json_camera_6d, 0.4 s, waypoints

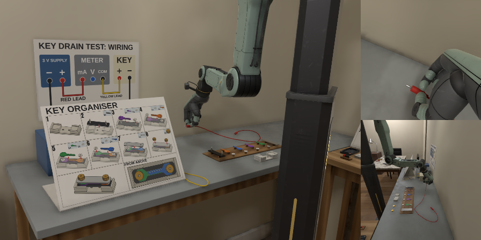R 51 36 1532, -2 100 -5, -39 3 92, 0, tips 22 43 128, 25 66 131, 8 54 76, -13 51 67. Base. Camera 1265, 3 -97 -23
{"arm": {"position": [0.051, 0.036, 1.532], "rotation": [-0.921, -0.037, -0.387, -0.388, 0.033, 0.921], "gripper": 0.000, "thumb": [0.022, 0.043, 0.128], "index": [0.025, 0.066, 0.131], "middle": [0.008, 0.054, 0.076], "ring": [-0.013, 0.051, 0.067]}, "base": [0.000, 0.000, 0.000]}

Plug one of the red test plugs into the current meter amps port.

{"arm": {"position": [-0.007, 0.026, 1.400], "rotation": [-0.986, -0.117, -0.120, -0.139, 0.181, 0.974], "gripper": 0.001, "thumb": [0.026, 0.065, 0.115], "index": [0.030, 0.044, 0.116], "middle": [0.008, 0.054, 0.076], "ring": [-0.013, 0.051, 0.068]}, "base": [0.000, 0.000, 0.000]}
